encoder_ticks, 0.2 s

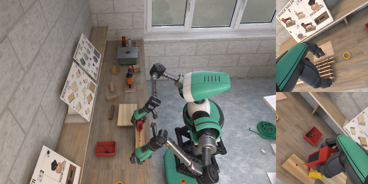R joints 125 17 -93 104 78 -84 80, 469 69 1064, 1 -5 -100, 99 14 1, 36, tips 10 22 124, 22 71 125, 5 75 126, -13 67 122, -28 68 109. L joints 106 80 -57 106 80 -98 33, 467 397 1167, 0 0 -100, -98 -20 0, 70, tips 15 -4 124, 24 -89 125, 7 -89 125, -10 -40 66, -21 -39 60. Torso joints 214. Base. Camera 481 1010 2256, -1 -73 -69, -100 4 -3
3474,2238,988,3230,2936,1094,2954,36,10,22,124,22,71,125,5,75,126,-13,67,122,-28,68,109,3256,2953,1403,3258,2960,930,2429,70,15,-4,124,24,-89,125,7,-89,125,-10,-40,66,-21,-39,60,214,0,0,2048

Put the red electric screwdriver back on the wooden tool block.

3475,2220,981,3224,2931,1071,3004,21,13,61,108,20,47,118,5,60,122,-12,62,120,-28,68,109,3256,2954,1403,3258,2961,931,2429,70,15,-4,124,24,-89,125,7,-89,125,-10,-40,65,-21,-39,60,214,0,0,2048
